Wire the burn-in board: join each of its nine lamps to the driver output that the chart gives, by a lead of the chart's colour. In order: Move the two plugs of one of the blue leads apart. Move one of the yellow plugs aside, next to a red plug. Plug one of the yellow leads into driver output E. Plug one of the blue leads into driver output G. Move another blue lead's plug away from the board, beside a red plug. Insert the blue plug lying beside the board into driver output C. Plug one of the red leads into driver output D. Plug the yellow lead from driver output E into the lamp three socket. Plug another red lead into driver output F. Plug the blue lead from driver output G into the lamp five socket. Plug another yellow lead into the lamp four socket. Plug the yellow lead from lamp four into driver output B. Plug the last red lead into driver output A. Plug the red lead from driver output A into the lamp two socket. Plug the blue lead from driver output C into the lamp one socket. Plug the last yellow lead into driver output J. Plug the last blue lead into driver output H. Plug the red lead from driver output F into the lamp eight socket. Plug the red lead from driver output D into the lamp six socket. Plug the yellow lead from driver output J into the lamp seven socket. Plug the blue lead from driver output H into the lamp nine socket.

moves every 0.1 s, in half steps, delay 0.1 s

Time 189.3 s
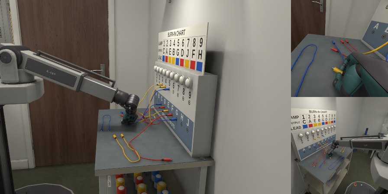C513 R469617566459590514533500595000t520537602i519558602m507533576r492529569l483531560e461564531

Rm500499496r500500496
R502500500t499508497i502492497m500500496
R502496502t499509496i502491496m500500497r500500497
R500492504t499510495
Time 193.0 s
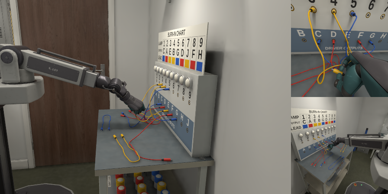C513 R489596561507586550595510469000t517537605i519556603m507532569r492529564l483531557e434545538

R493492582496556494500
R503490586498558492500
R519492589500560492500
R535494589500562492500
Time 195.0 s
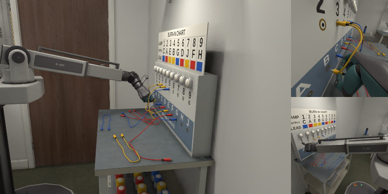C513 R515593605555583512522500402000t517537605i522556603m507532569r493529563l483531556e458548611

hold
R506502498500506506500
R510504498498510512500t502511493i499492495
R514504500498512514500
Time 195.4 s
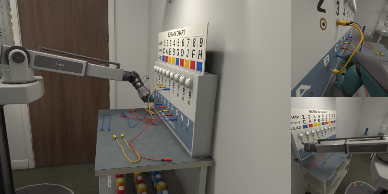C513 R515593605553584510519500402000t516537605i521556603m507532569r493529563l483531556e460547612

R514502500498512514500
R512500500500510508500
R508500500500504504500
R506500498
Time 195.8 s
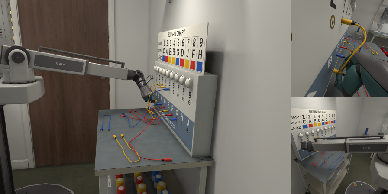C513 R517594605547588506511501401000t516537605i519557603m507532569r493529563l483531556e467546615

R506500498
R506500500
R506500500
R506498500
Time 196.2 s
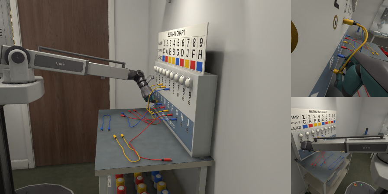C513 R518594605547588506512500401000t516537605i519557603m507532569r493529563l483531556e468546615

Rt503513492i502490494
Rt504515490i503488492
Rt504517488i503486490
Rt505520485i503483487
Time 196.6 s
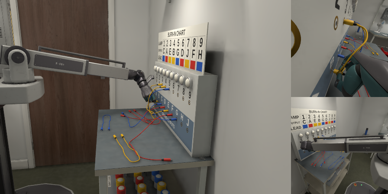C513 R519593605547588506512500401000t516537605i519557603m507532569r493529563l483531556e468546615

R504498500t505523483i504481485
R508498502
R510498504
R512498504i504481485
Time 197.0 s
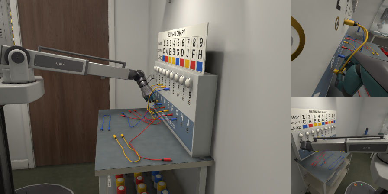C513 R519593605547588506512500401000t515538605i520556603m507532569r493529563l483531556e469546616

R512498502
R514500502
R514502502
R516502501
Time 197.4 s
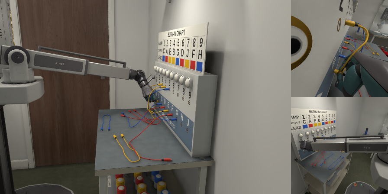C513 R520593606547588506511500401000t514538604i519557603m507532569r493529563l483531556e470546616

hold
hold
hold
hold
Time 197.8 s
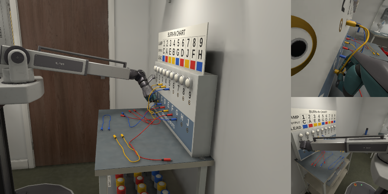C513 R521593606547588506511500401000t513538604i519557604m507532569r493529563l483531556e471546616

R510504502
R510506502
hold
R510508502
hold
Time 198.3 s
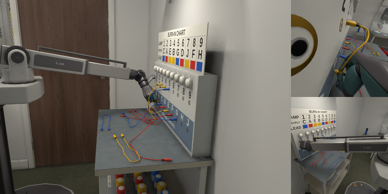C513 R521593606547588506511500401000t513538604i519557604m507532569r493529563l483531556e471546616

hold
R508506504
R508504504
R508502504
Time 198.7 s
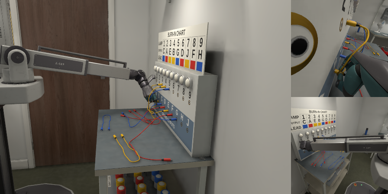C513 R521593606547588506511500401000t513538604i519557604m507532569r493529563l483531556e471546616

R508498504
R510498502
R510498500
R508500498
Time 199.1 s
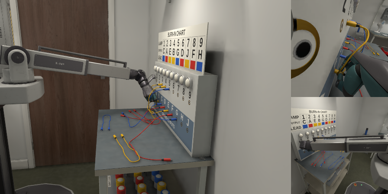C513 R521593606547588506511500401000t514538604i519557604m507532569r493529563l483531556e471545617

R508502498
hold
R506504500
hold
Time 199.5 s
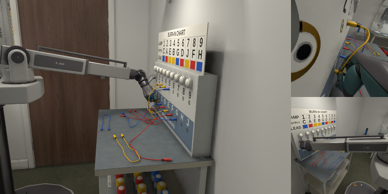C513 R521593606547588506512500401000t513538604i519557604m507532569r493529563l483531556e471545616

hold
R504504500t507521484i504481485m500500501r499500500l500500502
R502504500t506514490i503488491m500500503r499500503
R500504500t504502498i500500498m500502509r499501510l500500508
Rt503493499i499509501m499504515r500501508l500501509
Rt503491501i499510502r500501505
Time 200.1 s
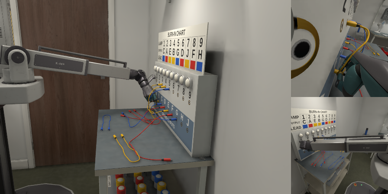C513 R521593606547588506512500401000t515538604i519557603m507532573r492529567l483531559e471545616

R502502498t501490502i498510503r500501503
Rt501495500i499504501m500501503r500501503l500501502
Rt500499499i499500500m500500502l500501502
Ri500499500r499501503l500501502
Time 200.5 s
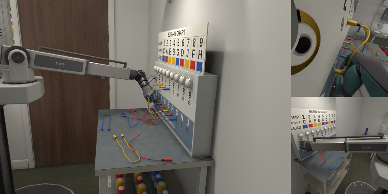C513 R521593606547588506512500401009t517528605i518568605m506536585r492530574l482532565e471546616

R500498498i500499500m500500501r499501503l500500505
R490494496l500500504
R476488495r500500501
R462484491
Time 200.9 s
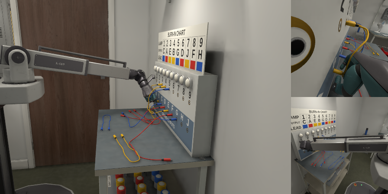C513 R519593606547588506512500401008t517529604i518567605m506536587r491532579l482532570e470545616

R454482490
R452484490
R452486492
R452486494
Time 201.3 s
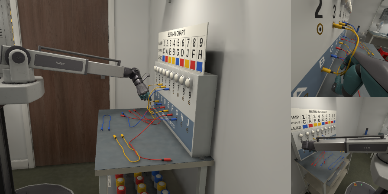C513 R509589604547588506512500401008t517529604i518567605m506536587r491532579l482532570e461542614

R450486494
R452488492
R456490491
R472494495
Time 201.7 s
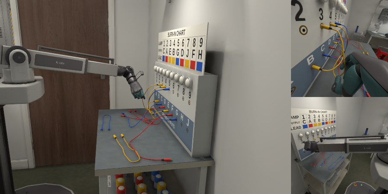C513 R499586603547588506512500401008t517529604i518567605m506536587r491532579l482532570e450540612

R490498496
hold
hold
R486496490500498500500
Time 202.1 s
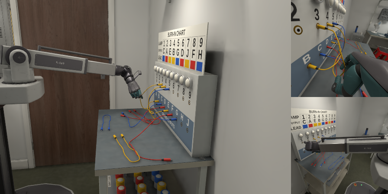C513 R496586602547588506512500401008t517529604i518567605m506536587r491532579l482532570e447539611

R467492483500496500500
R453488480500490500500
R449486480500486500500
R445486480500482500500
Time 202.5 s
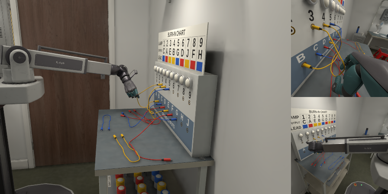C513 R489584600547588508517500401008t517529604i518567605m506536587r491532579l482532570e440537608

R445488482500478500500i500499500
R447490484500478500500
R452490488500480500500
R470494493500486502500
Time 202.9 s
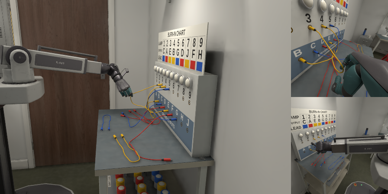C513 R477581596545588515532500405008t517529604i518567606m506536587r491532579l482532570e425535599

Ri500498499
R500502500500500500500
hold
hold
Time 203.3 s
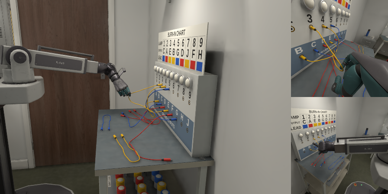C513 R475581596544588517536500407008t517529604i518567605m506536587r491532579l482532570e421534596

R514498498t500498500i499500499
R526494495
R530488491t500495500i499504499
R526484485t500498500i499502499
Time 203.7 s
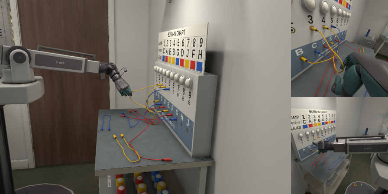C513 R478580595544588517536500407010t517527604i518568605m506536587r491532579l482532570e423533596

R517480479t499496501i499505500
R509474478t499494502i499506501
R503470476t499491503i499509502
R497472478t498489506i498510506
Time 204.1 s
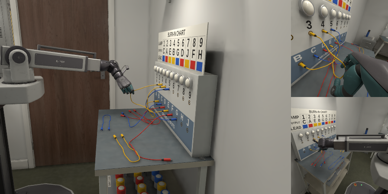C513 R481575591544588517536500407019t517521605i517574605m506536587r491532579l482532570e426530593

R498484486t499490507i499507507
Ri499506507
hold
Ri500502501
